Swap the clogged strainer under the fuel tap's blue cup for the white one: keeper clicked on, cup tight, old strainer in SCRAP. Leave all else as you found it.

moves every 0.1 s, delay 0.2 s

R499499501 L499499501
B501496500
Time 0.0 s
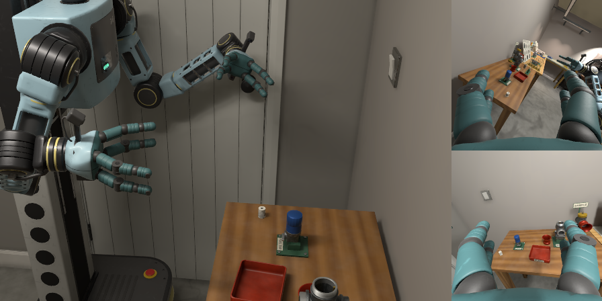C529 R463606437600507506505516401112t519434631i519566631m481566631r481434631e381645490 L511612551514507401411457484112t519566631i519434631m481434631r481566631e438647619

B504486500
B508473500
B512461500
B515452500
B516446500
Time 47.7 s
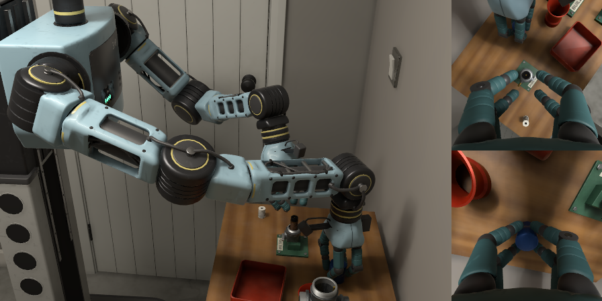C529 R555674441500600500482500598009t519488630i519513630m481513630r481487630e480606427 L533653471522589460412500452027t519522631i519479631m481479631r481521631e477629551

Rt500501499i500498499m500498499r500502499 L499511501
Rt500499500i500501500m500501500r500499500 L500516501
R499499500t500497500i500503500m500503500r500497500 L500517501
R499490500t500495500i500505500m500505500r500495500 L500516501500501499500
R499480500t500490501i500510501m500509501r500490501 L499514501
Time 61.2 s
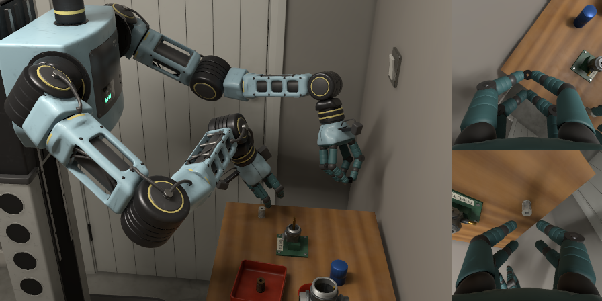C529 R524665497544587522456500590030t519477631i519523631m481523631r481478631e468619415 L569654499522589460412500452007t519513630i519489629m481495630r481505630e488613555

R498512500
hold
R499501500
hold
hold
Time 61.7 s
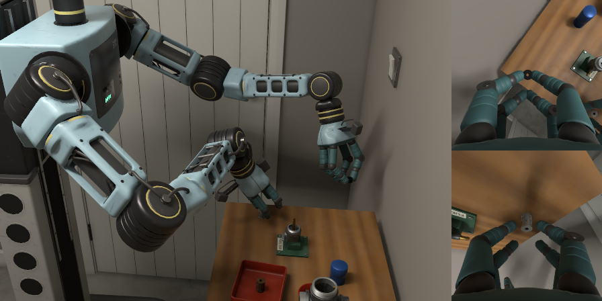C529 R523673497544587522455500589030t519477631i519523631m481523631r481478631e466621415 L569654499522589460412500452007t519513630i519489629m481495630r481505630e488613555

hold
Rt500505500i500494500m500495500r500505500
Rt500511500i500488500m500489500r500511500
Rt500509500i500491499m500491500r500509500
Rt500504499i500492498m500493498r500507498
Rt500509496i500484493m500485494r500515494
Rt500515493i500476488m500478489r500522489
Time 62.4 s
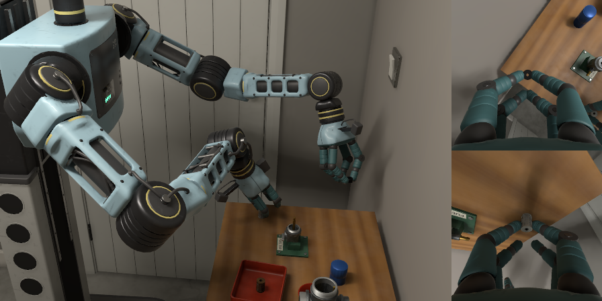C529 R523673497544587522455500589014t519485631i519515631m481514631r481486631e466621415 L568654499522589460412500452007t519513630i519489629m481495630r481505630e488613555

R499497500t500516493i500476488m500480490r500520490
R501486497500501500500t500516493r500515492
R503474492500502500500i500476488
R510466480500506500500
R517463466499510500500
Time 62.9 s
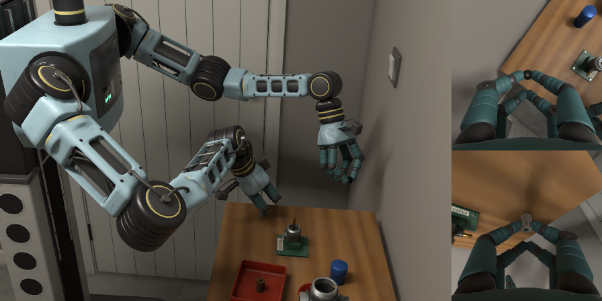C529 R524670496545587522456500590010t519487630i519513630m481506627r481495627e467621415 L569654499522589460412500452007t519513630i519489629m481495630r481505630e488613555

R523464456499512500500
R525465453500513500500
R524469454500513500500
R522474458500512500500
R516487469500509500500
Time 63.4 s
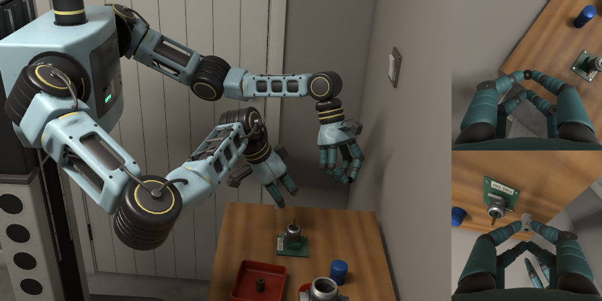C529 R533654479547587515471500596010t519487630i519513630m481506627r481495627e467614407 L569654499522589460412500452007t519513630i519489629m481495630r481505630e488613555

R510500480
R505505490499503500500
hold
Li500539470
hold
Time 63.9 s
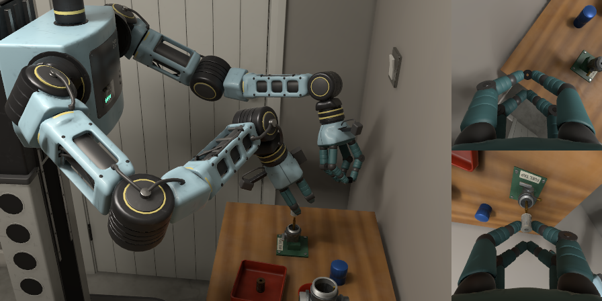C529 R539651467548587509481500598010t519487630i519513630m481506627r481495627e465610403 L568654499522589460412500452007t519513630i519489629m481495630r481505630e488613555

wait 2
R499500501
R499502501
R498504501
R498506500
R499506500
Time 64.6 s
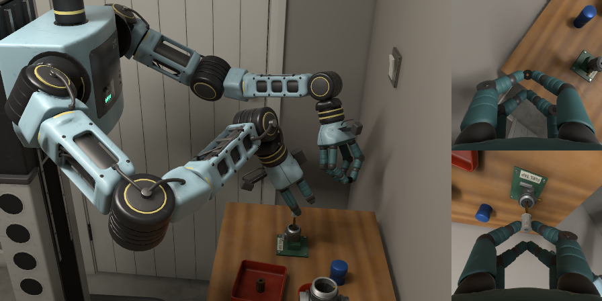C529 R539651468548587509481500598010t519487630i519513630m481506627r481495627e465610403 L569654499522589460412500452008t519513630i519489629m481495630r481505630e488613555

R499506500
R499506501
R499507501
R499507500
R499508500
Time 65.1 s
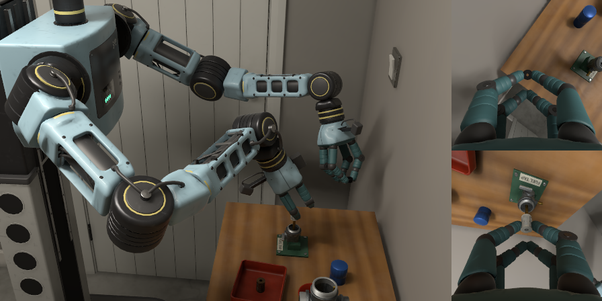C529 R539654468548587509481500598010t519487630i519513630m481506627r481495627e464611403 L568654499522589460412500452008t519513630i519489629m481495630r481505630e488613555

R499508500
R499509500
R499508500
R499508500
R499508500
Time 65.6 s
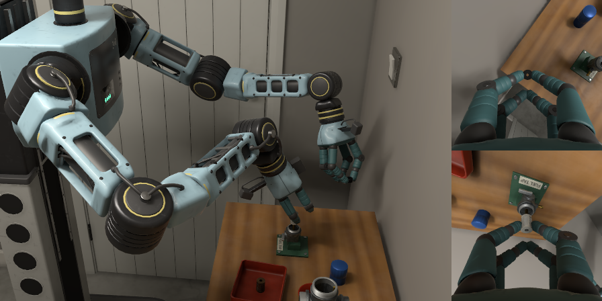C529 R539657468548587509481500598010t519487630i519513630m481506627r481495627e464612403 L568654499522589460412500452008t519513630i519489629m481495630r481505630e488613555

R499509500
R499509500
R499509500
R499509500
R499508500
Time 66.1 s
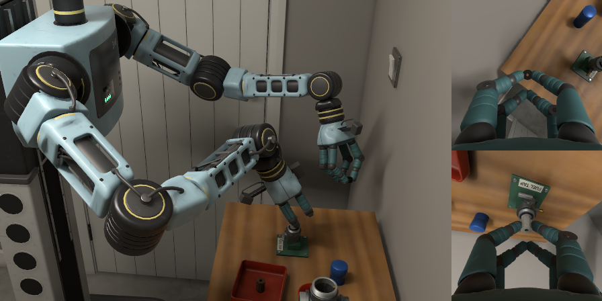C529 R539660468548587509481500598010t519487630i519513630m481506627r481495627e464613404 L568654499522589460412500452008t519513630i519489629m481495630r481505630e488613555

R499506500
Lt500472484
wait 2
R499504500t500510496i500483492m500490495r500510495
Rt500503499i500495498m500497499r500503499
Rt500499500i500501500m500501500r500499500
R499501500t500497500i500503500m500503500r500497500
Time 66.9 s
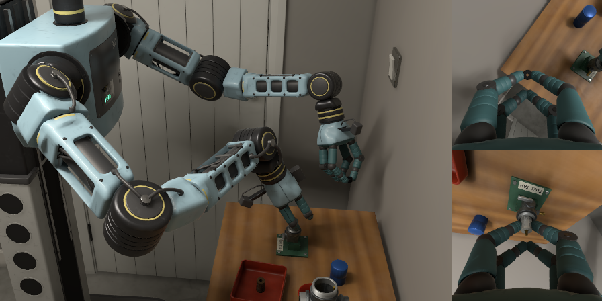C529 R539661468548587509481500598010t519487630i519513630m481506627r481494627e463614404 L568654499522589460412500452007t519513630i519489629m481495630r481505630e488613555

R499490500t500495500i500506500m500507500r500493500e502494497
R500476498500500500500t500489501i500511500m500513502r500487502 L497499499
R506469490499500505500t500491501m500514503r500486503 L488498493
R513472480498500511500t500495501i500506501m500511503r500488503 L478498485
R519486470497499517500m500507502 L465498475
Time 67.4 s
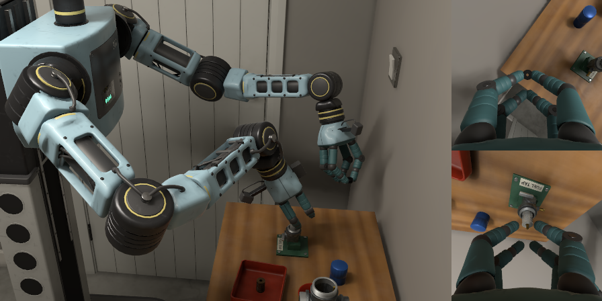C529 R539657467548587509481500598026t518478630i519521630m481514629r481486629e464612403 L568654499522589460412500452007t519513630i519489629m481495630r481505630e488614555

R523500465496499520500m500504501r500496501 L457498468e487521500
R524510463496499521500 L451498464
R524514464496499521500m500502500 L450498463
R522517467496500519500r500499500 L452497464
R519519471496500517500 L456498468
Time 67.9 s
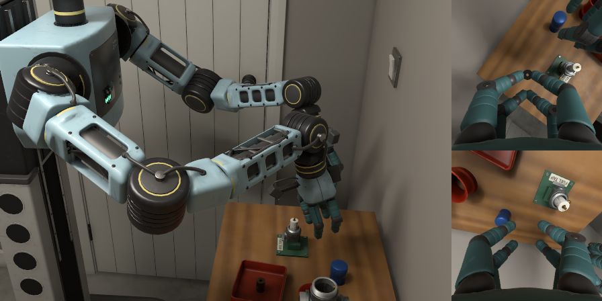C529 R548655452521598505480500598033t518476631i519525631m481524631r481476631e471606407 L551654486523589460412501452007t519513630i519489629m481495630r481505630e483622556

R513519479497500511500 L464503473
R506518487497500506500 L472508480
R502512494498500502500 L481512487
L489512494
L495510498
